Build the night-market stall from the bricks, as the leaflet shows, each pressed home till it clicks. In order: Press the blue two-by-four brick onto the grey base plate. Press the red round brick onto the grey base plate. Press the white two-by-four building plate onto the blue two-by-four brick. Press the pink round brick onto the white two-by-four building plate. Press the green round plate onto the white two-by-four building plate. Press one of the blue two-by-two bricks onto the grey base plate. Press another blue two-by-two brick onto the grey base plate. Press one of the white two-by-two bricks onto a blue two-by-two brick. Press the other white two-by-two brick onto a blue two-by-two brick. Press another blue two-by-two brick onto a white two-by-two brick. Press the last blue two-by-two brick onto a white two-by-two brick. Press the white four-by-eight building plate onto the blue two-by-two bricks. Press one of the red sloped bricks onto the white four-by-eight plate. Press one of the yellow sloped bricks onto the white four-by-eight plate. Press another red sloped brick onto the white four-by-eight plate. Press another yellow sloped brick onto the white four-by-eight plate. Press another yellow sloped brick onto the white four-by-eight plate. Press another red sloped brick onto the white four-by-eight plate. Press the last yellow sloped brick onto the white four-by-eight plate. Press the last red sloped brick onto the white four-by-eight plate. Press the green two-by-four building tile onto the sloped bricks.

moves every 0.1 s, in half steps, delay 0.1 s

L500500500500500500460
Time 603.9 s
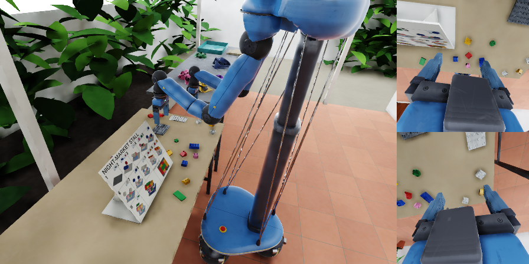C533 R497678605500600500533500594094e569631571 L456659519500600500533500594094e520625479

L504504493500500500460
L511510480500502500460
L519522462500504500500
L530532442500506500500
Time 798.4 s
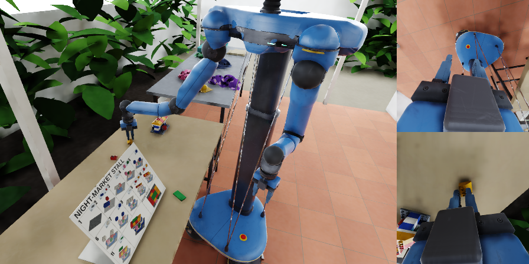C533 R399717550500600500406500467016e476644532 L576690416500600500424500564050e621649480

R502510499
R500506500
hold
hold
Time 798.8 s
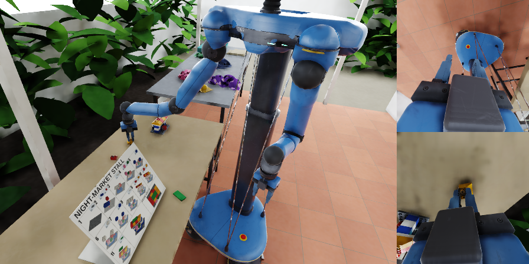C533 R399719550500600500406500467016e476643533 L576690416500600500424500564050e621649480

R500500500500500500484
hold
hold
hold
hold
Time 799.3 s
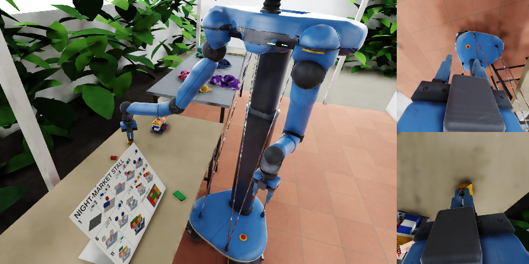C533 R399719550500600500406500467009e476643533 L576690416500600500424500564050e621649480

hold
R503484503500504500500
R509464510500508500500
R525448526500514500500
R543440545499520498500
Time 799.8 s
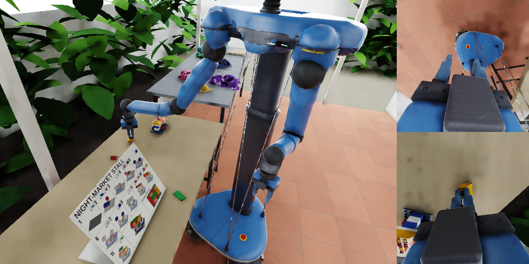C533 R401714552499600500404499471009e477644533 L576690416500600500424500564050e621649480

R554438558499524498500
R560440565500526500500
R563444568499528498500
R562448571499528498500
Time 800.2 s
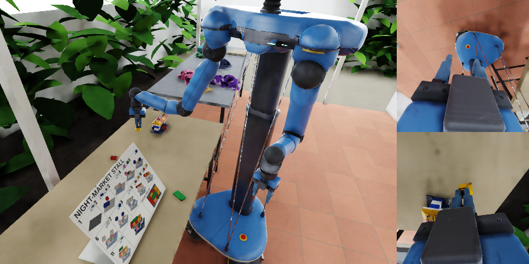C533 R413700565499600499401499489009e486648535 L576690416500600500424500564050e621649480

R561456575499526498500
R562466579501526498500
R560476581501526498500
R557486582500526500500
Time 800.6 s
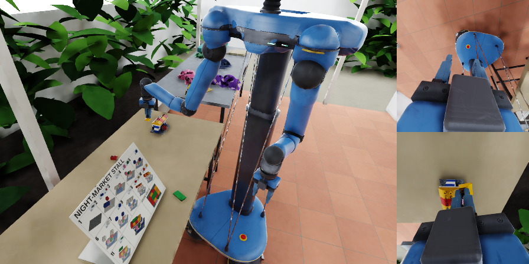C533 R425692579500600499400500507009e492649539 L576690416500600500424500564050e621649480

R548494574500522500500
R539502564502518499500
R529510548502514499500
R521514534499510498500
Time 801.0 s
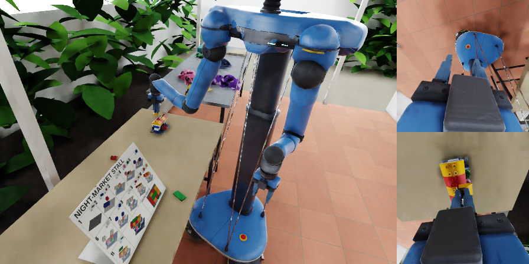C533 R436691597499600499403500525009e494649545 L576690416500600500424500564050e621649480

R513516517499506498500
R506514507
hold
R500502500
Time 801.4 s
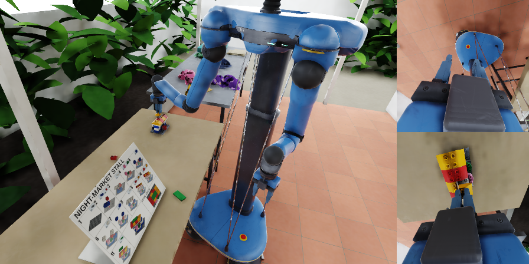C533 R439694601500600499404501529009e495649546 L576690416500600500424500564050e621649480

hold
hold
R501510498502500501500
R503520495
R503522495
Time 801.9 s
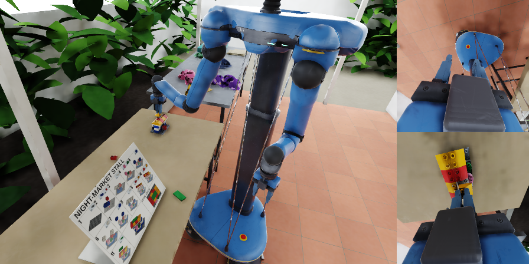C533 R439695601500600500404500529009e495649546 L576690416500600500424500564050e621649480

R501518498
R501512498
R503508495
R503506495
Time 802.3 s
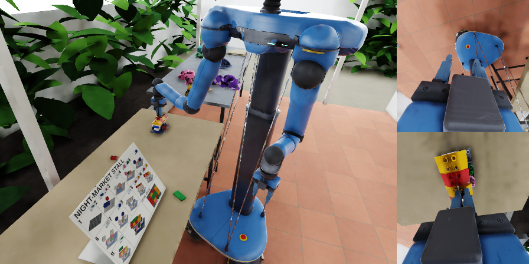C533 R439699600500600500404500529009e496649545 L576690416500600500424500564050e621649480

R501506498500498500510
R500504500500498500507
hold
hold
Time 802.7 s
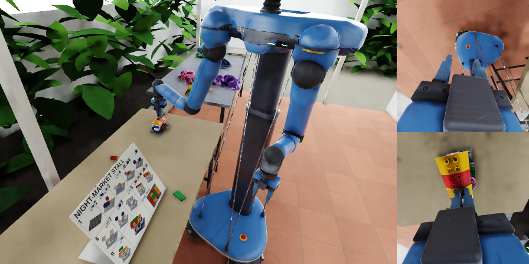C533 R439700599500600500404500528009e497650544 L576690416500600500424500564050e621649480

R500500500
R500494500
R500488500
R498486501
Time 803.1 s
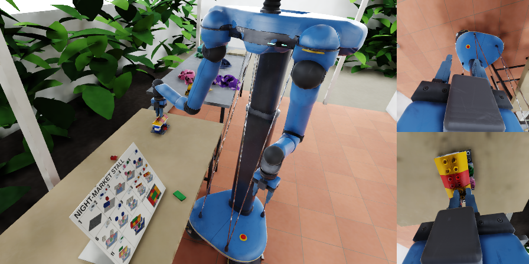C533 R439700599500600500404500528016e497650544 L576690416500600500424500564050e621649480

R496488501
R486494504
R479500507
R485506506
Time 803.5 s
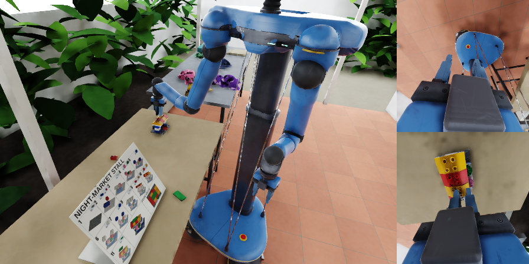C533 R438698599500600500404500528016e496649545 L576690416500600500424500564050e621649480

R494512502
R500520500
R502524499
R502520499
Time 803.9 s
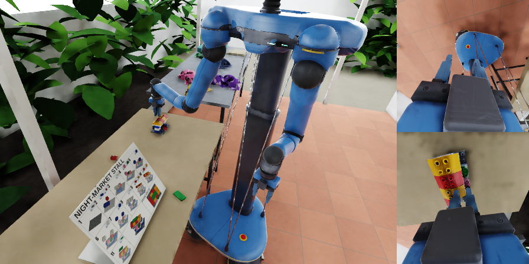C533 R436700600500600500404500528016e494648546 L576690416500600500424500564050e621649480

R500518500
hold
hold
R502504499
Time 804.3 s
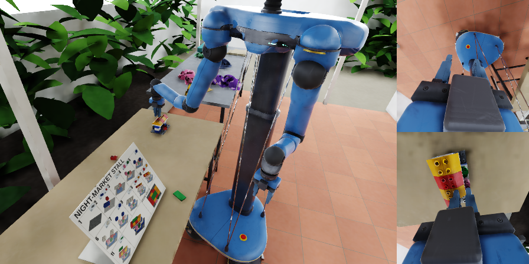C533 R436700600500600500404500528016e494648546 L576691416500600500424500564050e621649480

R499490498500502500500
R496478491500506500500
R491472480501510502500
R476482455501518502500
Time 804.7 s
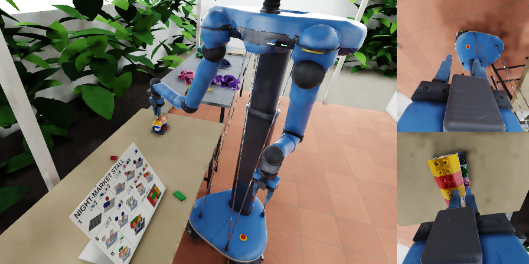C533 R435698600500600500405500530016e494649546 L575690416500600500424500564050e621649480

R461494430500526500500
R452504418500532500500
R449510414498534501500
R451512414498534501500
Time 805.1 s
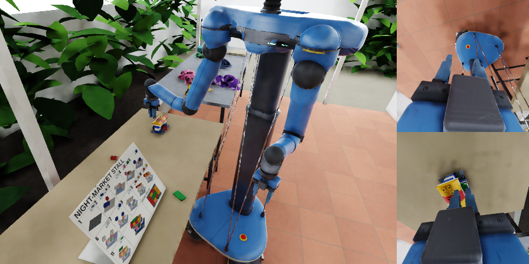C533 R428696586500600501412499547016e493650540 L576690416500600500424500564050e621649480

R453512415500534500500
R453512415500534500500
R451512414498534501500
R451512414498532501500
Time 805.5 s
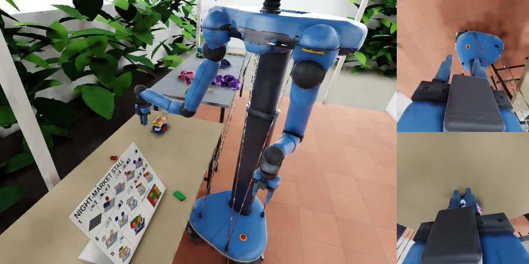C533 R417699566500600501427499569016e490650535 L576690416500600500424500564050e621649480

R451512414498532501500
R451512414499534502500
R451512414501534502500
R451512416500534500500
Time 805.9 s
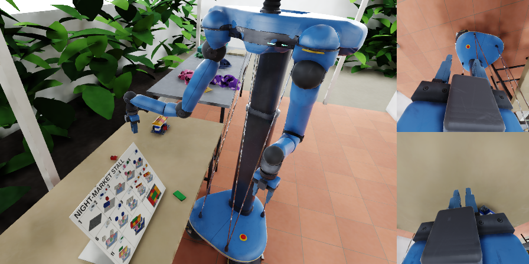C533 R408702549500600500444500583016e485648530 L576690416500600500424500564050e621649480

R451512416498534501500
R451512414498534501500
R451512416498534501500
R454514417499532502500
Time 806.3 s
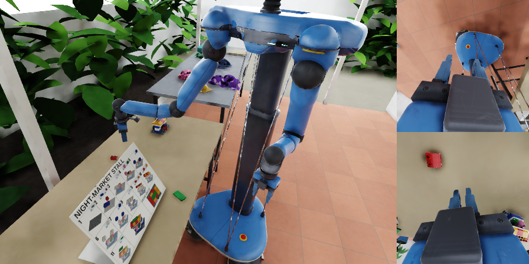C533 R396705527500600500471500596016e475644524 L576690416500600500424500564050e621649480

R457516422501530502500
R465520437500526500500
R474522457498518501500
R486522477498510501500
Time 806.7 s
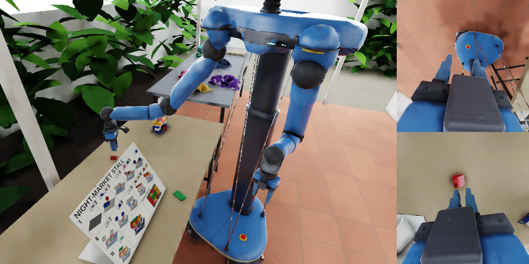C533 R387708512500600501492499600016e465637517 L576690416500600500424500564050e621649480

R496518491
R499508498
hold
hold
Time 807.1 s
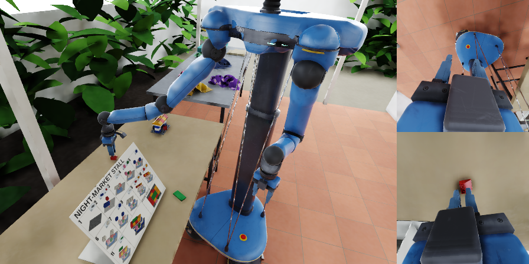C533 R384713507500600500498500600016e461634516 L576690416500600500424500564050e621649480

R501512502
R501524502
R499522502
R498516501
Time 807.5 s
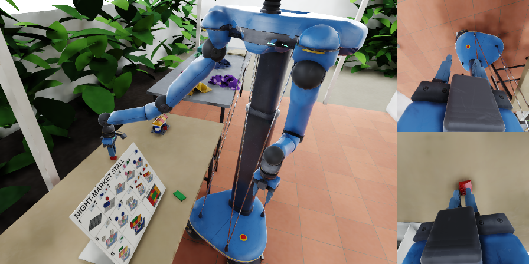C533 R385715507500600500498500600016e460633516 L576690416500600500424500564050e621649480

R500512500
R502510499
R500506500
hold
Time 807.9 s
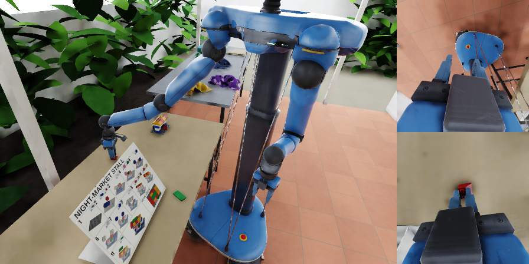C533 R384719508500600500498500600016e459632516 L576690416500600500424500564050e621649480

hold
R500500500500498500484
hold
hold
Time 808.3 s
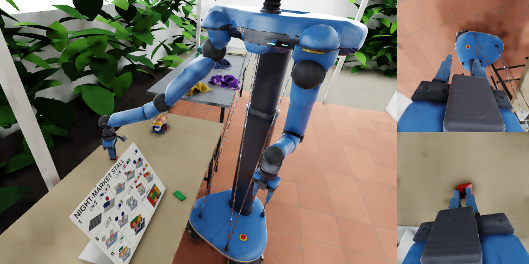C533 R384719508500600500498500600016e459632516 L576690416500600500424500564050e621649480

hold
hold
hold
R503484505500498500500
R510468514500492500500
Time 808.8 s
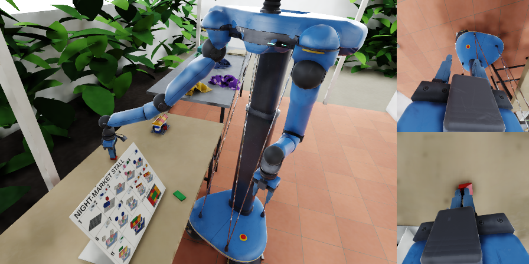C533 R384719508500600500497500600009e459632516 L576690416500600500424500564050e621649480

R525460539500482500500
R540458566500474500500
R550460580500470500500
R553466585500470500500
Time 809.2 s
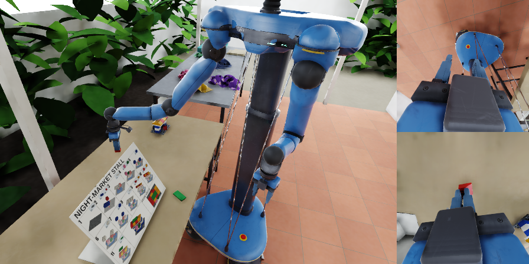C533 R389711516499600500485500599009e469640520 L576690416500600500424500564050e621649479

R554468587502468499500
R552470590502468499500
R552470590501468498500
R554468589501468498500
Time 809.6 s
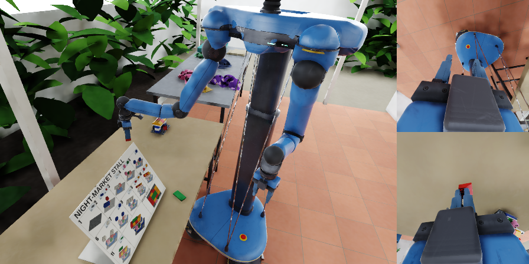C533 R402703537499600500459500591009e481647527 L576690416500600500424500564050e621649480

R554470589500468500500
R552472590500468500500
R552476590502468499500
R553478592501466498500
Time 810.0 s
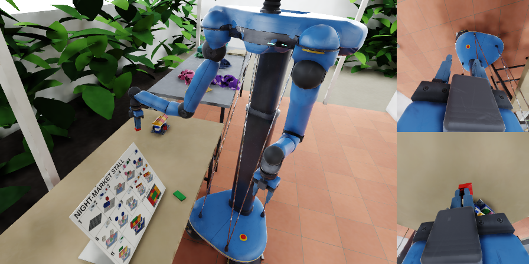C533 R414696557499600499438500578009e488649532 L576690416500600500424500564050e621649480

R553482592501466498500
R551486592502468499500
R553490594502470499500
R551490594502468499500
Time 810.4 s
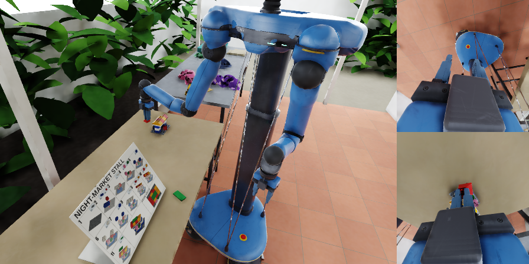C533 R424693575499600499422500563009e492650537 L576690416500600500424500564050e621649480

R548490591502468499500
R547492587500470500500
R543496578500474500500
R536500565502478499500
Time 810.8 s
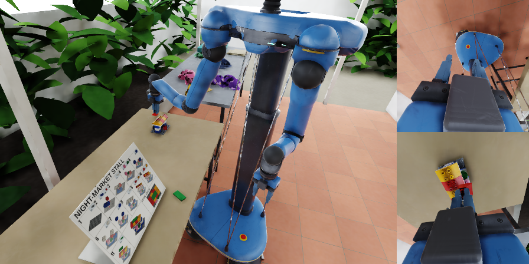C533 R435691595499600499409500542009e494649545 L576690416500600500424500564050e621649480

R528506551502484499500
R520512536502488499500
R511514518
R503514505
